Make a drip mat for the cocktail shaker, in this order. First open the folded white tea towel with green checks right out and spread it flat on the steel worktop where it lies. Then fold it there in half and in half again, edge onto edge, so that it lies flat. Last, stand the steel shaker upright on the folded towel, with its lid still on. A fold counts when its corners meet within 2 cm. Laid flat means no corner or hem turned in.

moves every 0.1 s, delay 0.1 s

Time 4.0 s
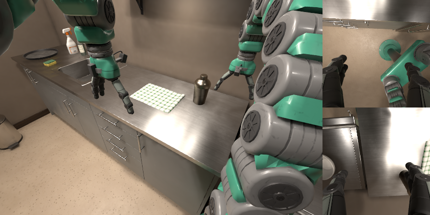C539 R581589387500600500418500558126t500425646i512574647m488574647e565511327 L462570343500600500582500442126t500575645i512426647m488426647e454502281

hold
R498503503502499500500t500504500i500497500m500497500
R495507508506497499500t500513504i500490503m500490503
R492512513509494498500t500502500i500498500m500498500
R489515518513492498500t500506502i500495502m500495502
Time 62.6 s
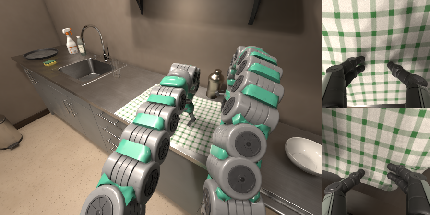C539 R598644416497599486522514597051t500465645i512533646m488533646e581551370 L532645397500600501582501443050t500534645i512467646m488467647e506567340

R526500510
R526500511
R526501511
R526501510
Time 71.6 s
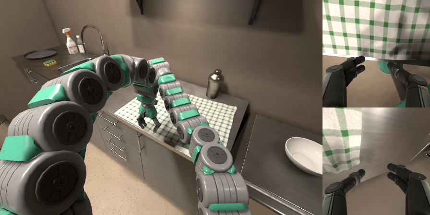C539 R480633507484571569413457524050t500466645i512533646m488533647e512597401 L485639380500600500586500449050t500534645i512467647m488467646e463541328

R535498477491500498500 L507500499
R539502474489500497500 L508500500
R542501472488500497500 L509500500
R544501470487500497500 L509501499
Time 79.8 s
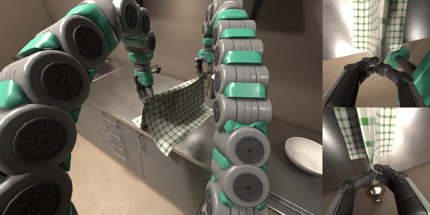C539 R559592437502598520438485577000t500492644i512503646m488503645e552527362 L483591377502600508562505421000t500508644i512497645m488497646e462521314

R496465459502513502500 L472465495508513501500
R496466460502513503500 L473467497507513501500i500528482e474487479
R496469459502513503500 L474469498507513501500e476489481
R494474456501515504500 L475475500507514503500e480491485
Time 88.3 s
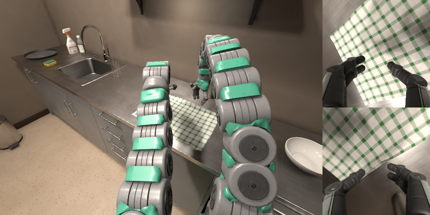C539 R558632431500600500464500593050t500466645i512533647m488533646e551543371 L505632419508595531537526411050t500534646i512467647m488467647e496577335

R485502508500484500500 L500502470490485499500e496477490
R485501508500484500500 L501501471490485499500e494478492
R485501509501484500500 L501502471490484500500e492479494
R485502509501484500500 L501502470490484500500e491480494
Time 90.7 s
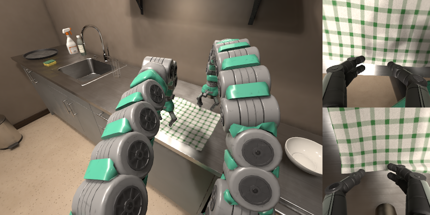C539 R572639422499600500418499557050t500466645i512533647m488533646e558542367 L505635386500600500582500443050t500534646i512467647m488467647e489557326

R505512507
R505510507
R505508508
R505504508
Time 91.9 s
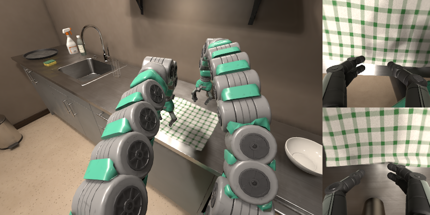C539 R560636434500600500418500557050t500466645i512533647m488533646e553547374 L505635386500600500582500443050t500534646i512467647m488467647e489557326

R463499516
R470498513
R484499506
R495500502
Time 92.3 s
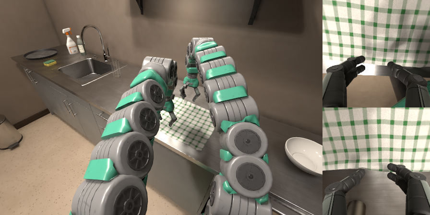C539 R543635441500600500418500557050t500466645i512533647m488533646e544551380 L505635386500600500582500443050t500534646i512467647m488467647e489557326

hold
hold
R499509500 L499509501
R499519500 L498519502e492505505
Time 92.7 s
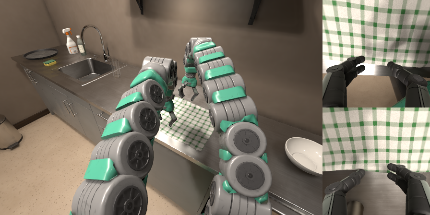C539 R543635442500600500418500557050t500466645i512533647m488533646e544551380 L505635386500600500582500443050t500534646i512467647m488467647e489557326

R499523499 L497523502e488504507
R499522498500500501500 L497521502e491505506
R499516499 L499515502501500500500
R500509500 L499508501
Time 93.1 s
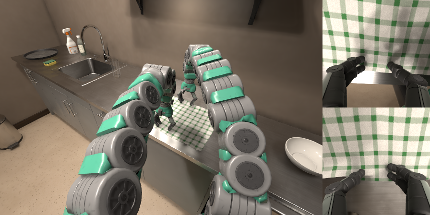C539 R542645441499600500418499557050t500466645i512533647m488533646e543555381 L504645387499600500582500443050t500534646i512467647m488467647e486560329

L500503500
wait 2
Lm500499501
R501503500t500505500i500495500m500496500 Lt500495500i500505500m500504500
R502503499 L501503499
R503503498m500495500 L502503498i500505500m500505500
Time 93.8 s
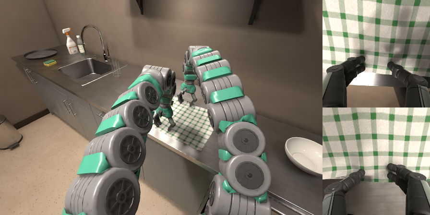C539 R542645442499600501418499557049t500466645i512532646m488532646e543556381 L504645387499600500582501443049t500534645i512468647m488468646e485560329

R503503498t500504500i500495500m500496500 L502503498t500495500i500505500m500504500
R503503498t500504500i500495500m500496500 L502503498t500495500i500505500m500504500
R503503498t500504500m500496500 L503503498i500505500m500504500
R503503498t500504500i500495500m500496500 L503503498t500496500i500505500m500504500
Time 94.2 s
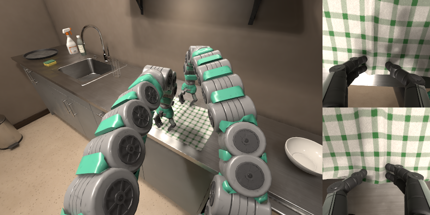C539 R543645441499600501418499557039t500471645i512527646m488528646e544555381 L505645387499600501582501443039t500528645i512473647m488472646e485560329

R503503498t500504500m500496500 L502503498t500496500i500505500m500504500
R504503497t500504500i500496500m500496500 L502503498t500496500i500505500
Ri500496500m500496500 L503503498t500496501i500505500m500504501
R503503498t500503501i500496501m500496501 L503503498t500496501i500505500
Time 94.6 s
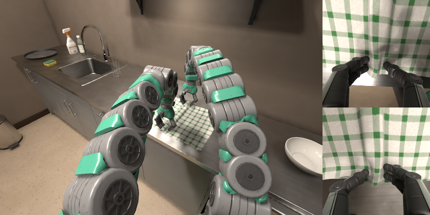C539 R544645440499600501418499557030t500476645i512523646m488523646e544554380 L506645386499600501582501443030t500524645i512478647m488476646e485560328

R504503498t500503501i500496501m500496501 L503503498t500496501i500505500m500504501
R504503497t500503501i500496501m500496501 L503503498t500495500i500505500m500504500
R504503497t500504501i500495500m500495500 L503503498t500495500i500505500m500505500
R503503498t500504501i500495500m500495500 L503503498t500495500i500505500m500504500
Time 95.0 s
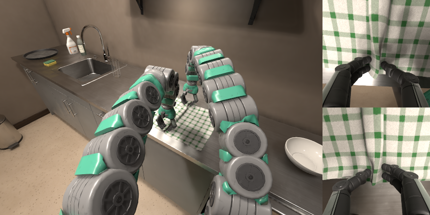C539 R545645439499600501418499557021t500481645i512519647m488519647e545554380 L508645385499600500582501443020t500518645i512482647m488480646e486559328

R503503498t500504501i500495500m500495500 L503503498t500496500i500505500m500504500
R503503498t500504500i500495500m500495500 L503503498t500496500i500505500m500504500
R504504498t500505500i500495500m500495500 L503503498t500495500i500506499m500504500
Rt500504500i500495500m500495500 L503503498m500504500
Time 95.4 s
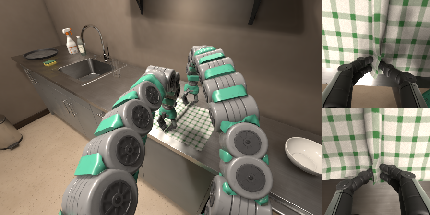C539 R546645438499600500418499557011t500487645i512514647m488514647e545553379 L509645385499600501582501443011t500513645i512486647m488484646e486559328

Rt500504500i500495500m500495500 Lt500495500i500506500m500504500
R501503500t500499500i500494500m500495500 Lt500495500i500505500m500505500
Rt500499500i500494500m500494500 L500502500t500499500i500506500
R501502500i500494500m500494500 L500502500t500501500i500507499m500505500
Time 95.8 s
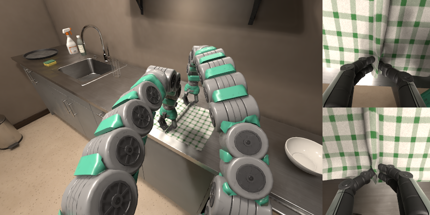C539 R547645438499600501418499557005t500489646i512511647m488511647e545553379 L509645384499600501582501443005t500510646i512490647m488486647e487559327

R501501500i500494499m500494499 L501501499i500508499m500506499
R501501500i500493499m500493499 L501501499i500508498m500506499
Ri500493499m500493499 Lm500506499
R501499500i500496499m500496499 L501499500t500498499i500503499m500506500
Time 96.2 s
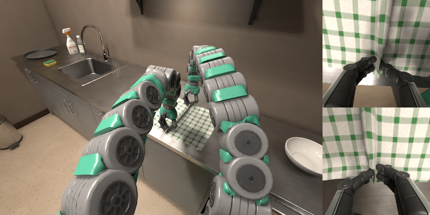C539 R547645438499600500418499557002t500487646i512506647m488506647e545553379 L509645384499600501582501443004t500513646i512493648m488490647e486559327

R501497500t500517492i500487493m500487493 L501497500m500506500
R501490501t500532481i500476485m500476485 L501491499i500503499m500507499
R501481501t500541470i500469478m500468478 L500481499m500505499
R500478500t500540471 L500478500t500482492i500515493m500514493
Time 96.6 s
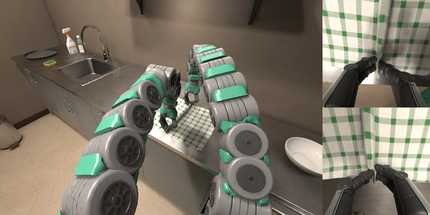C539 R547642438499600500418499557000t500488645i512503646m488504647e546551378 L509642384499600501582501443002t500513646i512494648m488494648e487556326

R500481499 L500481500t500468481i500526485m500525485
R500488499 L499488500t500459469i500535476m500533477
Ri500470480 L500494501
R500499501 Lt500460470i500535477m500532478
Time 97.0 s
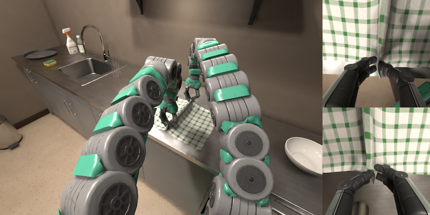C539 R547635438499600500418499557000t500488645i512503646m488504647e546548377 L509635384499600500582501443000t500512646i512494648m488495647e487554326

L500500500
hold
hold
hold
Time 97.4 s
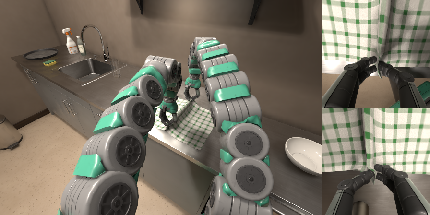C539 R547635438499600500418499557000t500488645i512503646m488504647e546548377 L509635384499600500582501443000t500511646i512494648m488495647e487554326

R500494497500502500500 L497494500500501500500
R500486493500504500500 L494486499500504500500
R501474488500507499500 L489474498500507500500
R501464483500510499500 L484465497499510500500
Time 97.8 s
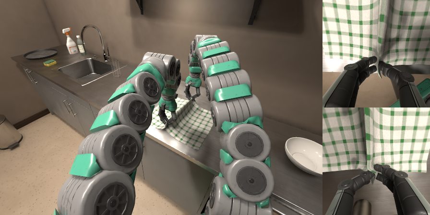C539 R547630436499600501420499560000t500490644i512503646m488503646e546546375 L507630384499600501580501439000t500511646i512494648m488495647e486552325

R497460478500512500500 L477461497499512500500
R493460474500514500500 L473460497500514499500e479477492
R488464471500515500500 L466463498501515500500
R484465470500516500500 L462467499501516500500
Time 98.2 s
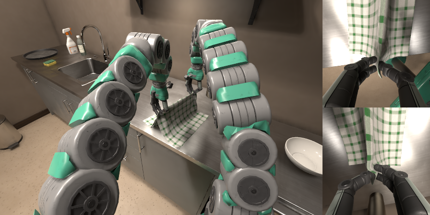C539 R545613426500600502433499575000t500490644i512503646m488503646e543534364 L497613382501600501566500425000t500511645i512494648m488496647e478541323

R481467469501517500500 L460469500501516500500
R480468468501517501500 L460469501502516500500
R480474468500517501500e480482466 L462473502502517501500
R480478468501518501500e478485466 L465479503501517501500
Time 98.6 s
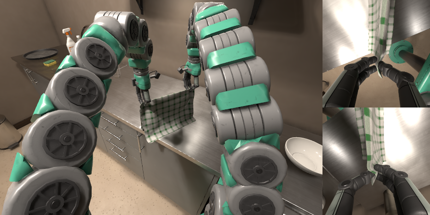C539 R537600412500600504454496589000t500490644i512503646m488503646e535522349 L479599383501600504546503411000t500511645i512494648m488496646e464532320

R480485468500518501500 L468486506501517501500
R480489467500518501500 L471490507501518501500
R480492468500519502500 L473493508501519502500
R479492468500519502500 L474494509502519502500
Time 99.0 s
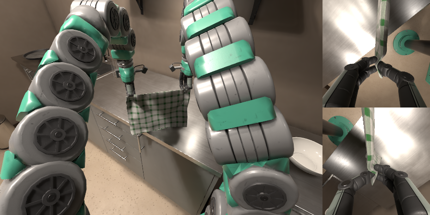C539 R528593398500600506480494598000t500490644i512503646m488503646e525516333 L466593385501600505520505402000t500510645i512495647m488496646e457529320

R479495468499518502500 L475495509502518502500t500462472
R480494468500518501500 L476495509502518502500
R481497467499518501500 L480496508501518501500m500531480
R481499466499518502500 L485498506500518501500
